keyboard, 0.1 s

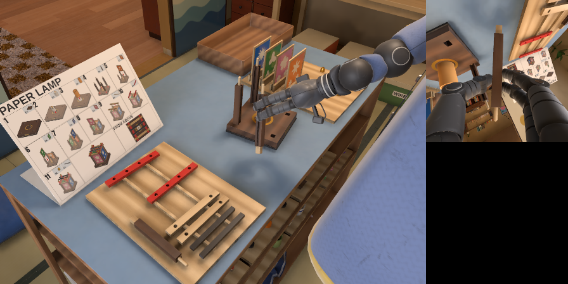R 147 625 809, -75 62 25, -60 -46 -66, 13, tips 0 -19 176, 15 17 178, -15 17 178. Base. Camera 797, 0 68 74, 100 0 0

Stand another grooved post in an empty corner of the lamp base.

> d8 r1 w7 i4 q1 x13
